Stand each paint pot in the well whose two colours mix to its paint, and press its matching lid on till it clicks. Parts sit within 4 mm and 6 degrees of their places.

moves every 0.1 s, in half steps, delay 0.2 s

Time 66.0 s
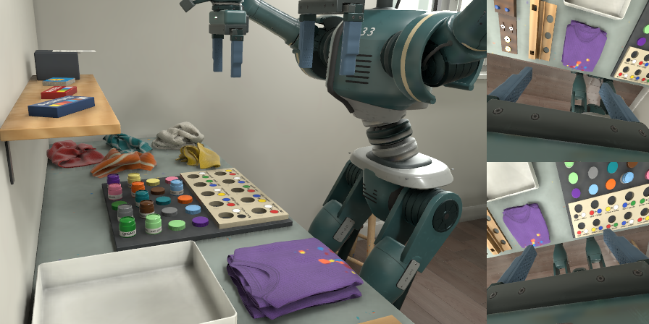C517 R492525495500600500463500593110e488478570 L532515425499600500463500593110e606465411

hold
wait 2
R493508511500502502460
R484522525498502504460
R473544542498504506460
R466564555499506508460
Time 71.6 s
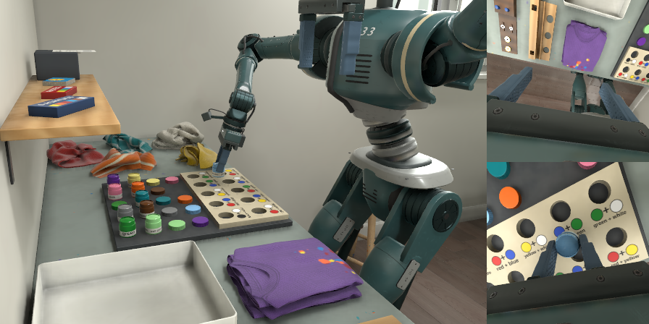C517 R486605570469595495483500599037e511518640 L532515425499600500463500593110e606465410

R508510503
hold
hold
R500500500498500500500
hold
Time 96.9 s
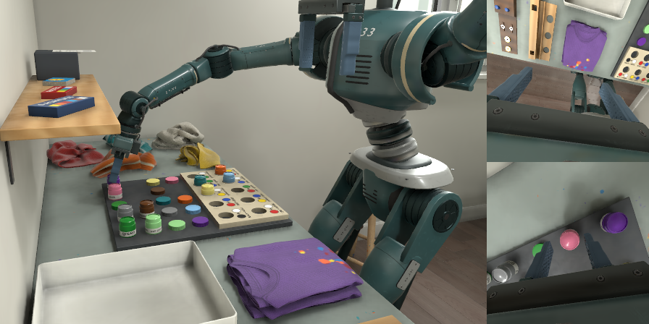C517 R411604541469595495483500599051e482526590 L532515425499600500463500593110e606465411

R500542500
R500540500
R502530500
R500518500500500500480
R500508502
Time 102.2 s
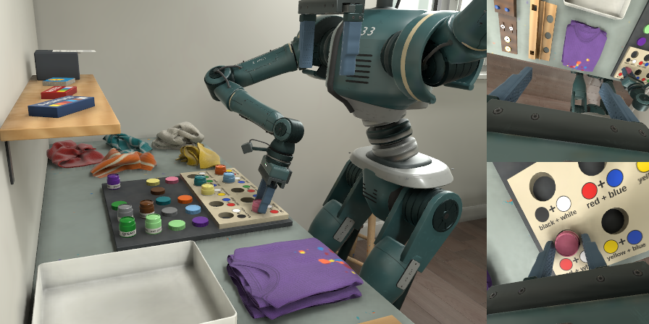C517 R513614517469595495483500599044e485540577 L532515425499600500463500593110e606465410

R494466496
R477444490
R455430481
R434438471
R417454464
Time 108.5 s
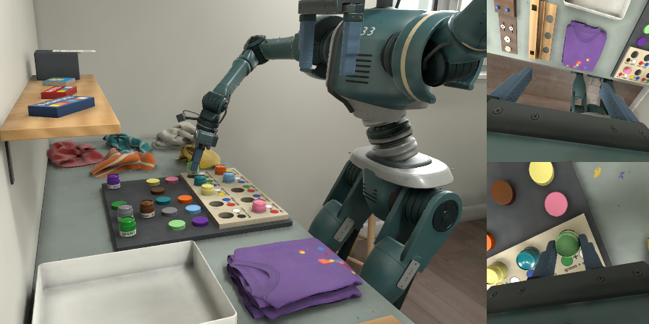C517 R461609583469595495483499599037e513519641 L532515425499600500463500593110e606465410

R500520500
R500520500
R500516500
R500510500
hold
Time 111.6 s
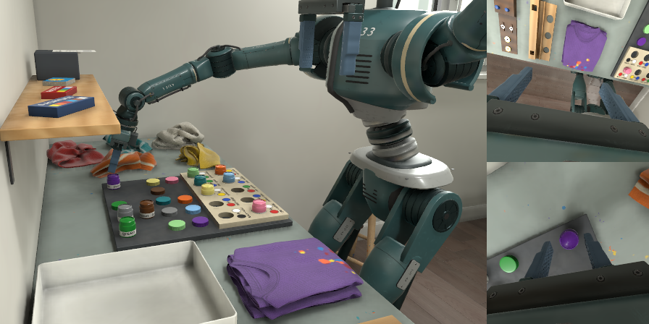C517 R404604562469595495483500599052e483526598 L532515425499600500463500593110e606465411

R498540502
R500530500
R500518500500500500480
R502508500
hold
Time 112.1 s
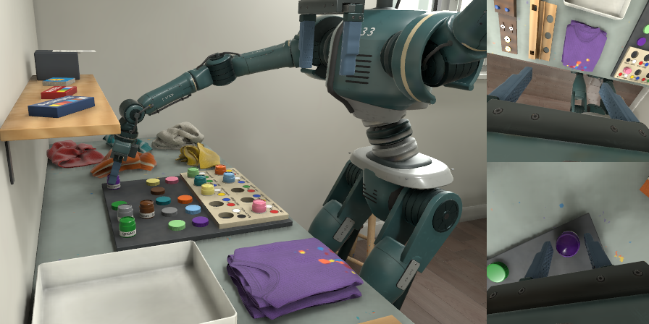C517 R403613562469595495483500599046e484532594 L532515425499600500463500593110e606465411

hold
hold
R514490495500500500494
R533478488
R562472475e506456554
R587472462
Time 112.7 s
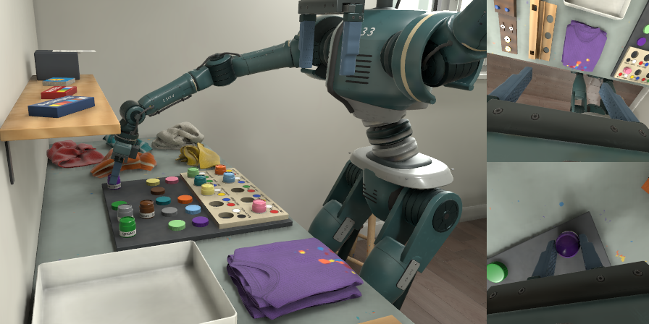C517 R405613561469595495483500599037e484531595 L532515425499600500463500593110e606465411

R601478455
R605482454
R605486454
R605488452
R605490452
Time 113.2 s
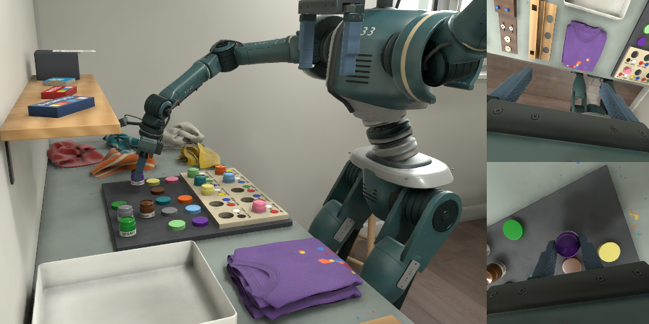C517 R427607552469595495483500599036e486522608 L532515425499600500463500593110e606465410

R605492454
R605494454
R605498454
R605500452
R603504452e485510463
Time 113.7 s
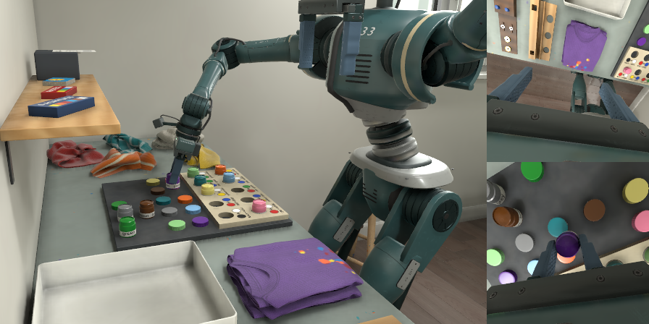C517 R457604539469595495483500599036e487521609 L532515425499600500463500593110e606465410

R591508459498500500500
R576514466
R553518478
R527518488
R510512495
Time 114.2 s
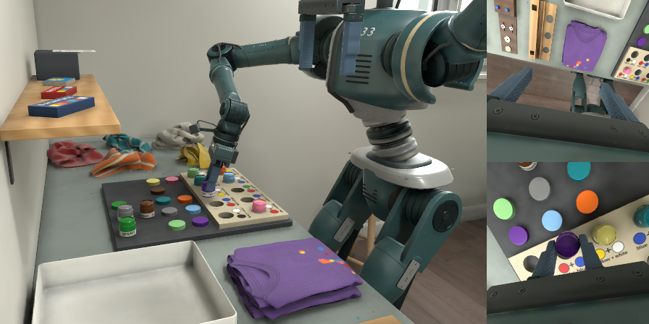C517 R480606529469595495483500599036e484525601 L532515425499600500463500593110e606465411

hold
hold
R500504500
R500510500
R500516500
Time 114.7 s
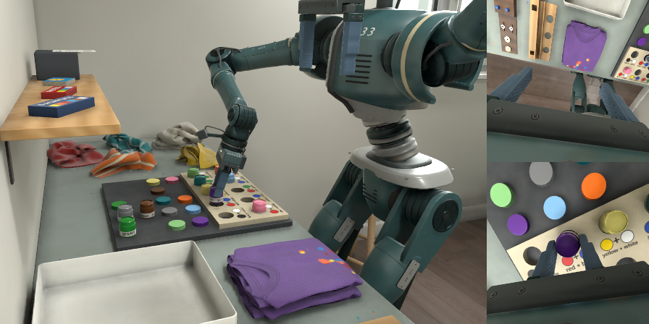C517 R483608527469595494483500599036e484527598 L532515425499600500463500593110e606465411

R500520500
R500520500
R500518500
hold
R502504500
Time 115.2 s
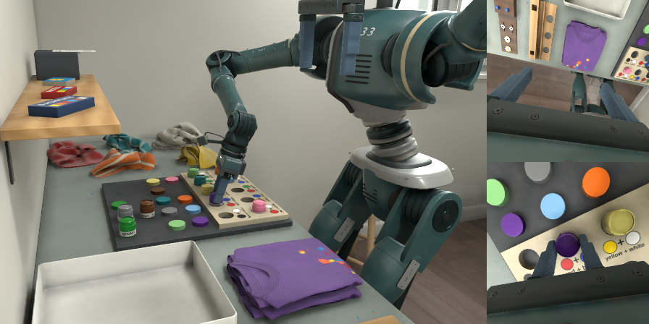C517 R483613527469595494483500599036e484530597 L532515425499600500463500593110e606465411

hold
hold
R500502500500500500510
R500502500500500500507
hold
hold
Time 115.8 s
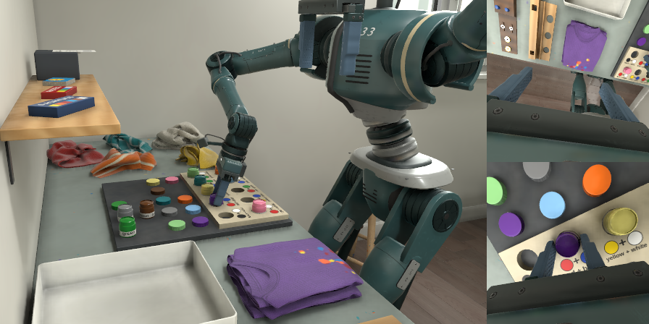C517 R484614527469595495483500599045e484530597 L532515425499600500463500593110e606465411

R494494498500500500508
R481484493
R457474485
R430470475
R411470468
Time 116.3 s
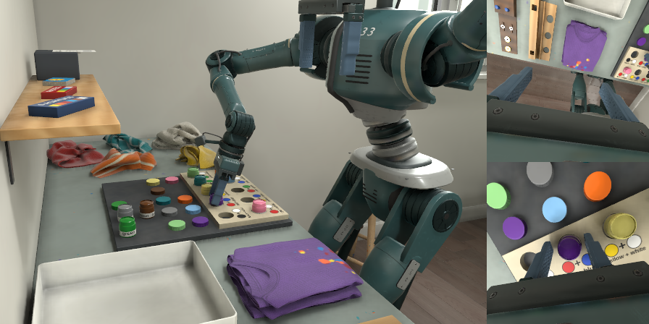C517 R481612526469595495483500599051e484530597 L532515425499600500463500593110e606465411

R403472465
R401476465
R399480465500500500500
R405486467
R420490470
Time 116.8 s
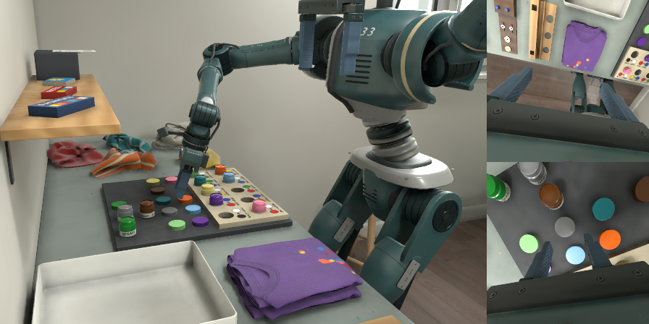C517 R457605517470595495483500599051e482524591 L532515425499600500463500593110e606465411

R438496478
R461504489
R481506493
hold
hold
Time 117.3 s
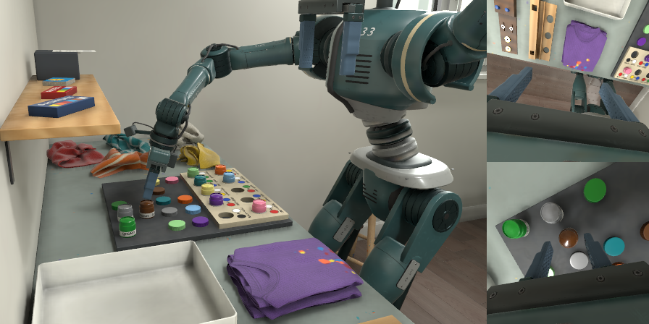C517 R440604511470595495483500599051e481525581 L532515425499600500463500593110e606465411

hold
R498516500
R498532500
R500542500
R500540500
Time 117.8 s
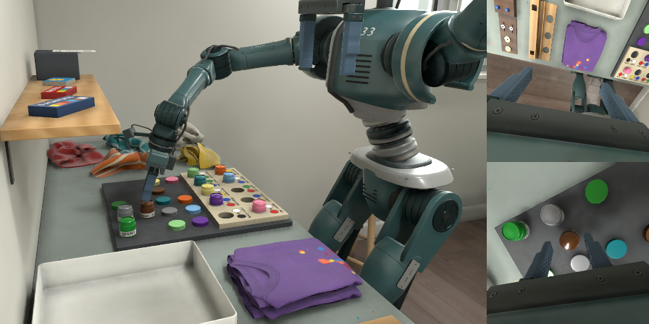C517 R440606511470595495483500599051e481526581 L532515425499600500463500593110e606465411

R502532500
R500518500500500500480
R502508500
R502502502
hold
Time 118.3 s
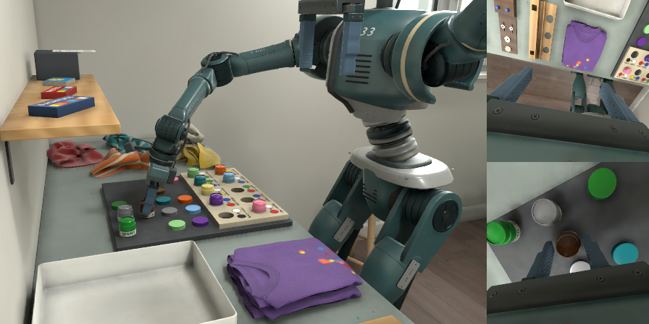C517 R440614511470595495483500599043e482530579 L532515425499600500463500593110e606465411

hold
R500500500
R500500500500500500494
R500498500
R502482502
R508462505
R528442520
R547432537
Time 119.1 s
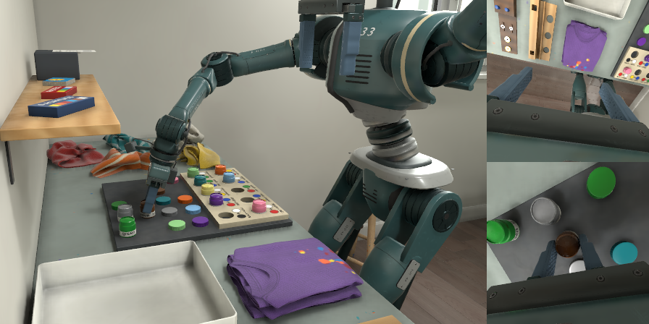C517 R440611512469595495483500599037e481528581 L532515425499600500463500593110e606465411

R566440549
R578456556e509466574
R585470562e513470569
R589480566e519482571
R591492568
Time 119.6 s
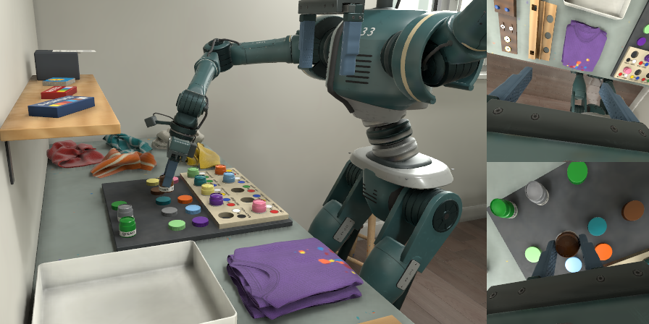C517 R456597523469595494483500599037e483519599 L532515425499600500463500593110e606465411

R591498566
R589508566
R587514564
R587522564
R583532560
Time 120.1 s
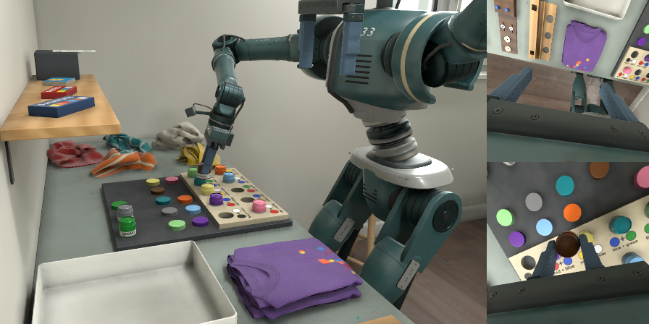C517 R479596541469595495483500599037e490519616 L532515425499600500463500593110e606465411

R568540549
R551544536e517520519
R530538522
R513528509
R502516504
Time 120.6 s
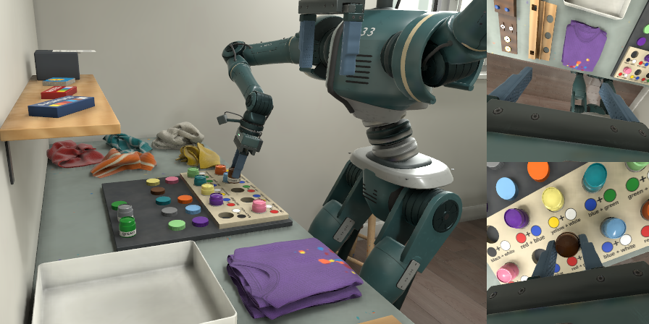C517 R497606554469595495483500599037e496525624 L532515425499600500463500593110e606465410

hold
R500500500
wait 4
R498498498
hold
hold
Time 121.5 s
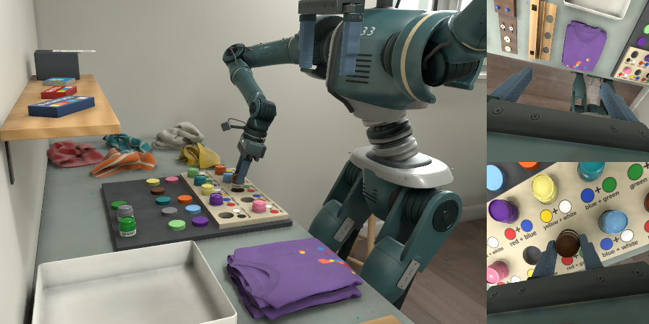C517 R498609554470595495483500599037e496526624 L532515425499600500463500593110e606465410

hold
R500506500
R500510500
R500516500
R500520500
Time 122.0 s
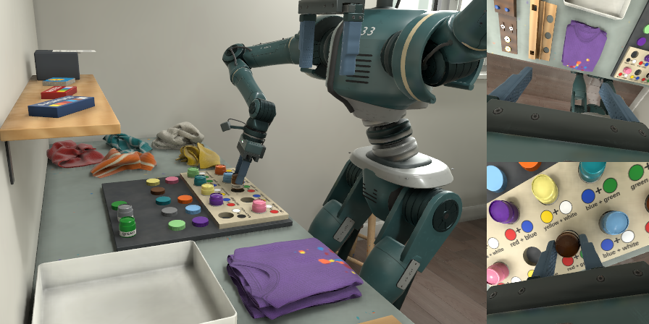C517 R497609554469595495483500599037e496526624 L532515425499600500463500593110e606465410

R502520500
R502518500
R500510500
hold
hold
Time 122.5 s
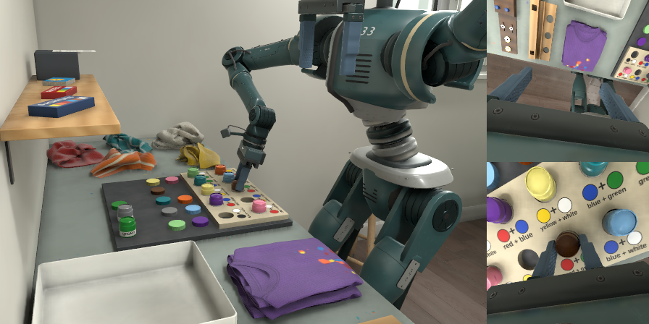C517 R497614554469595495483500599037e496528622 L532515425499600500463500593110e606465410

R500500500500500500510
R500500500500500500507
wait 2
R500498500500500500508
R500482498
R496464496
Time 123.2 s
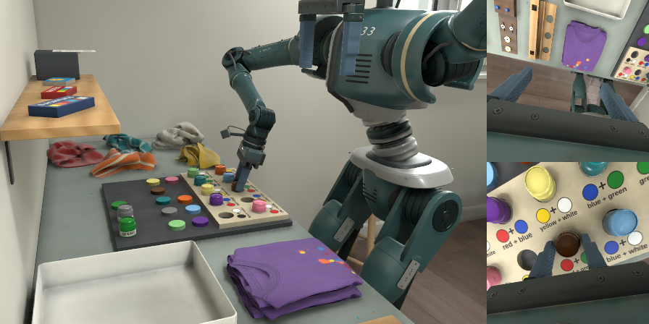C517 R497614554469595495483500599044e496529622 L532515425499600500463500593110e606465410

R483438487
R468420476
R451422465
R437434454e474456472
R424448447
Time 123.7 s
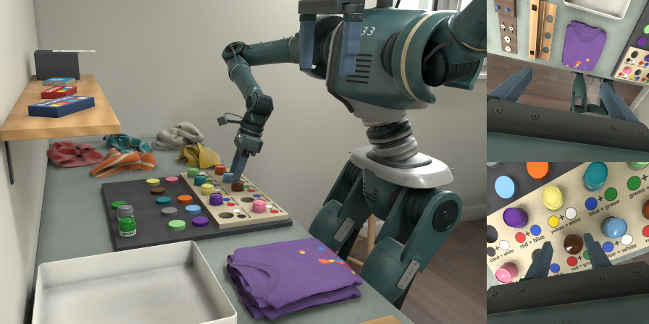C517 R494602551469595495483500599052e495523623 L532515425499600500463500593110e606465410

R420460444
R415474440
R413482438
R413490438
R413498438
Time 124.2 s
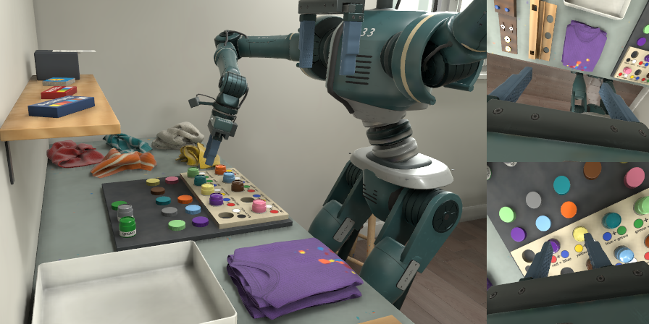C517 R474589538470595495483500599052e488515613 L532515425499600500463500593110e606465411

R413504438
R413510438
R415518440
R415524440
R418534444
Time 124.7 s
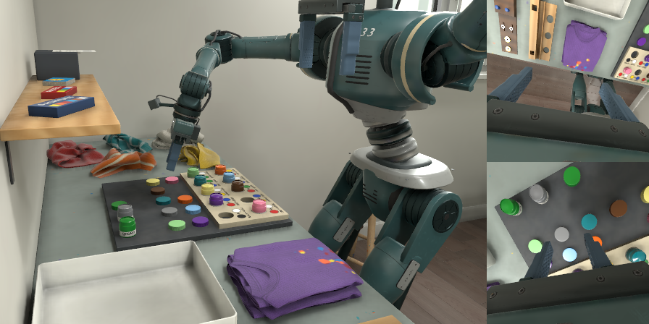C517 R451588521470595495483500599052e482516595 L532515425499600499463500593110e606465411

R422540445
R437548456
R456550469
R475544484
R488530495
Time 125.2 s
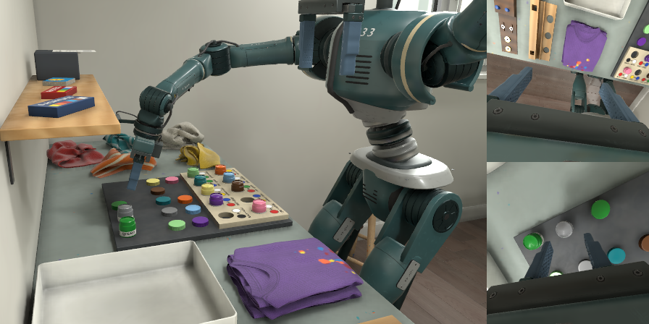C517 R430598505470595495483500599052e481525571 L532515425499600500463500593110e606465411

R496516500502500502500
hold
hold
hold
hold
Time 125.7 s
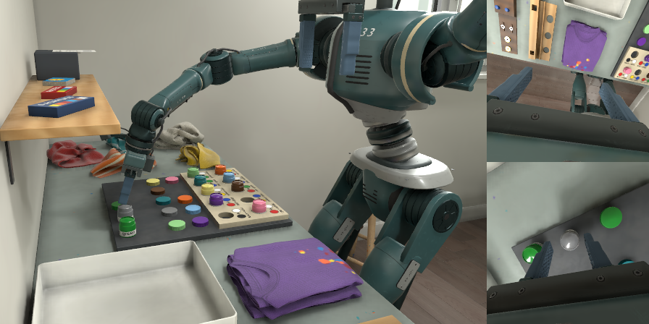C517 R428604504469595495483500599052e482528568 L532515425499600500463500593110e606465411

hold
R500516502
R500532502
R502542502
R500540500
R500530500
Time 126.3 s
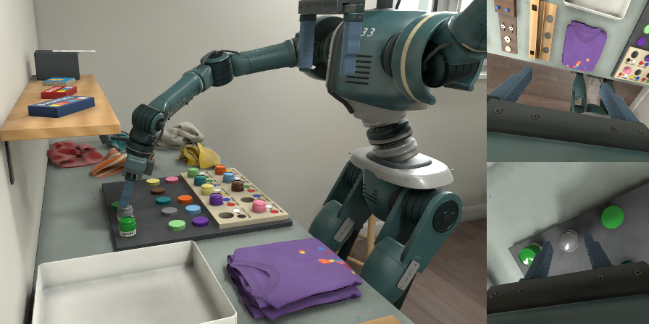C517 R428608504469595495483499599052e482531567 L532515425499600500463500593110e606465411

R500518500500500500480
R500508500
R502504500
R502500500
hold
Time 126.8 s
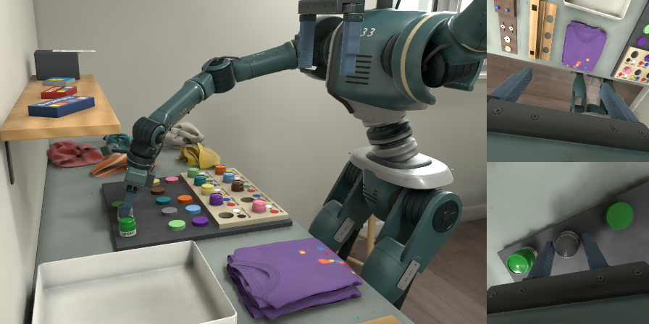C517 R428614504469595495483499599037e483533565 L532515425499600500463500593110e606465411

hold
R500500502500500500494
hold
R500500500
hold
hold
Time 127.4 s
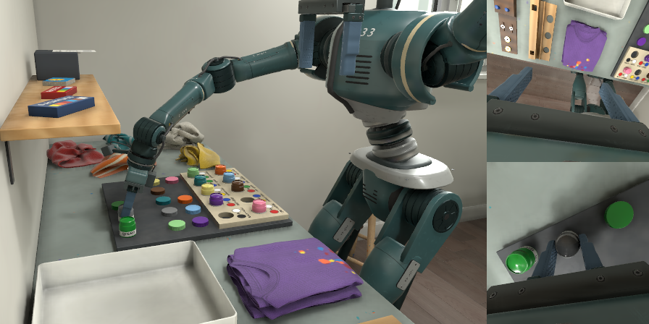C517 R428614504469595495483499599037e483533566 L532515425499600500463500593110e606465411

R516488501
R534476502
R565470505
R593474507
R611480508e493472545
R615484506e496478532
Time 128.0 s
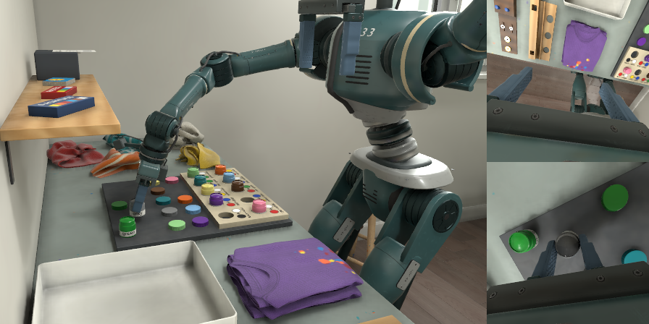C517 R441609505469595495483499599037e481528574 L532515425499600500463500593110e606465411

R615490508500500498500e498486524
R615494508
R615498508
R613500506500500500500
R603504507
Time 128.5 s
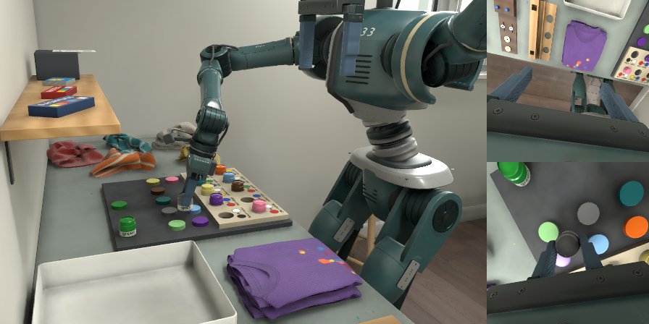C517 R468606507469595495483500599037e481525580 L532515425499600500463500593110e606465410

R585508506
R558510502
R534512500
R514508501
R504504502
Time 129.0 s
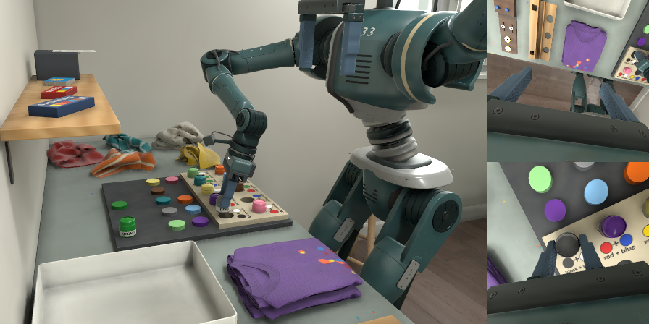C517 R491608508469595495483500599037e481529577 L532515425499600500463500593110e606465411

hold
hold
R498504500
R498510500
R500516500
R502520500
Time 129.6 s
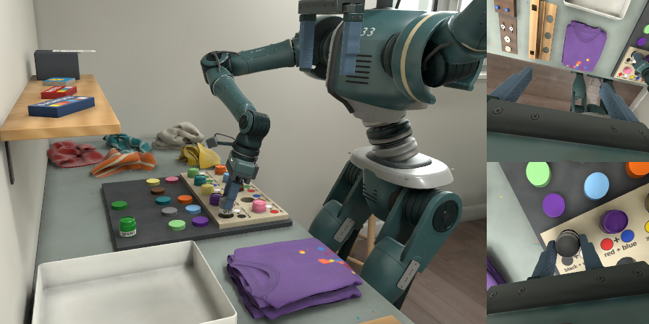C517 R491609508470595495483500599037e481529577 L532515425499600500463500593110e606465411

R502520500
R500518500
hold
hold
hold
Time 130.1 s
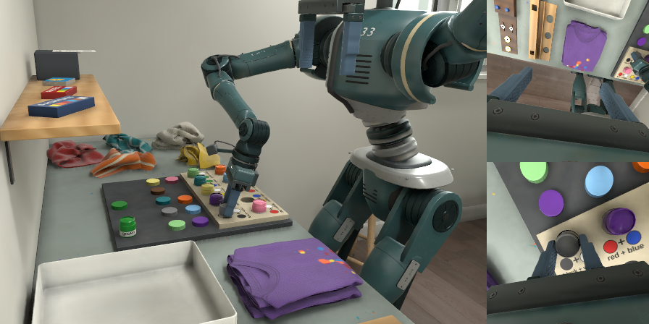C517 R491614508469595495483500599037e482532576 L532515425499600500463500593110e606465411

R500500500500500500510
R500500500500500500507
hold
hold
R500490498500500500508
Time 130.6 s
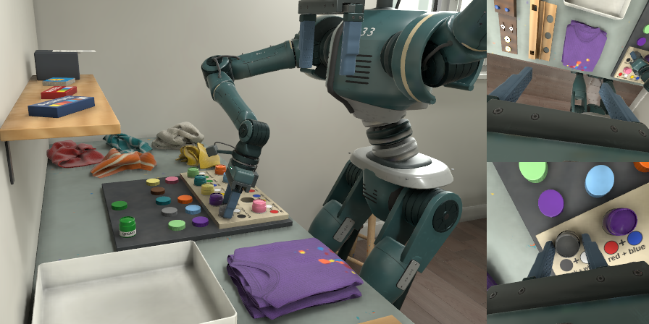C517 R491614508469595495483500599044e482532576 L532515425499600500463500593110e606465411

R498474498
R483452493
R463430487
R442428476
R421444468
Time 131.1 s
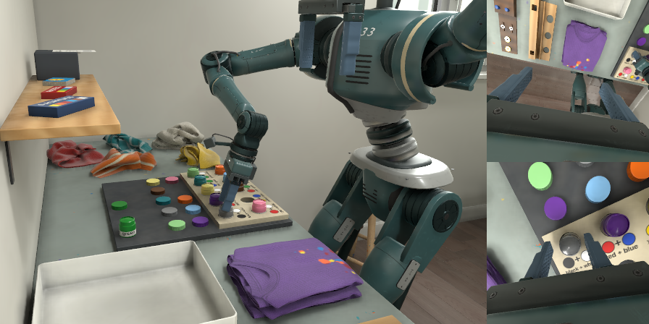C517 R488604507469595495483500599052e481527577 L532515425499600500463500593110e606465411

R407466463
R401482459
R399494459
R399504459
R401514459
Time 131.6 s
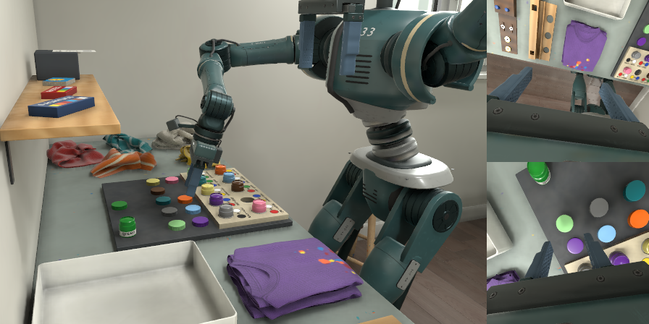C517 R464596497470595495483500599052e480521572 L532515425499600500463500593110e606465411

R401522459
R409524462
R421526468
R442524476
R465522485
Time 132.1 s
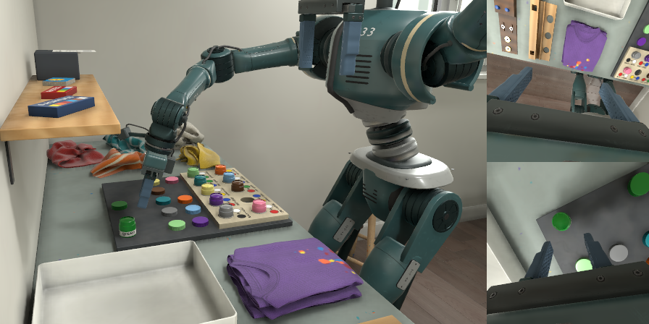C517 R439600487470595495483500599052e484527557 L532515425499600499463500593110e606465411

R483514491
R494508496
R498502500
hold
hold
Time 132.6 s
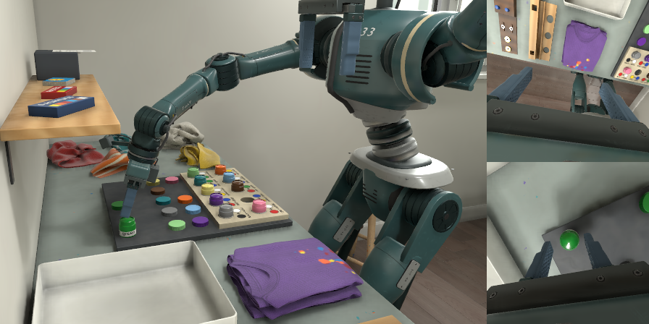C517 R434604485470595495483500599052e486530551 L532515425499600500463500593110e606465411

hold
R500514500
R500530500
R502542500
R502542500
R500530500
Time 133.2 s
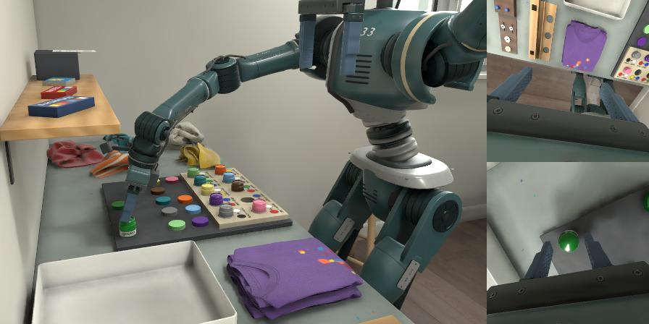C517 R434609485470595495483500599052e488533549 L532515425499600500463500593110e606465411

R500518500500500500480
R502508500
hold
hold
hold
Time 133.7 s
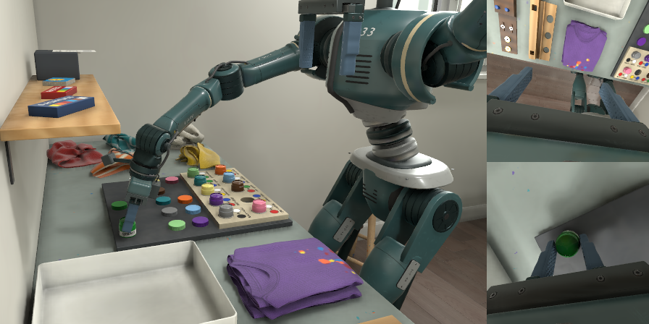C517 R435613485470595495483500599037e489535548 L532515425499600500463500593110e606465411

hold
R500500500500500500494
R502502502
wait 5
R509490507
R521478517
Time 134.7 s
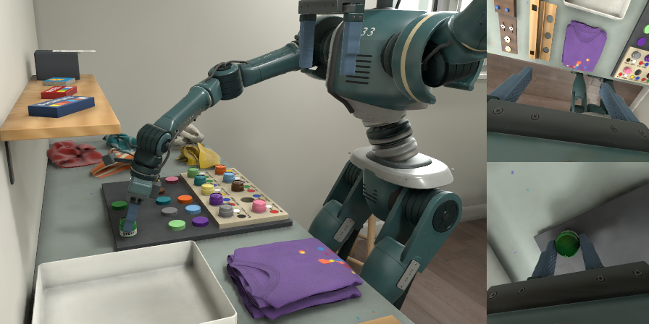C517 R435613485470595495483500599037e489535548 L532515425499600500463500593110e606465411

R540468531
R563466544
R576468553
R582472558
R585474560
